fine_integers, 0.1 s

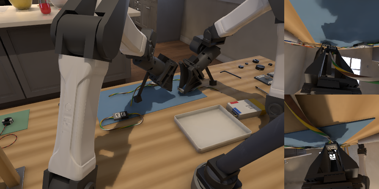R 374 -170 22, -2 78 -63, -100 -4 -2, 31. L 386 -97 47, 8 -80 -60, 100 10 0, 31. Camera -141 241 425, 76 -33 -56, -40 -92 0
37432,-17019,2238,-17273,16503,8072,3097,38563,-9709,4719,15697,17305,-7795,3102

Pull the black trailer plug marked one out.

37378,-17013,2244,-17273,16503,8072,2097,38329,-6911,5032,15793,17778,-7560,2102
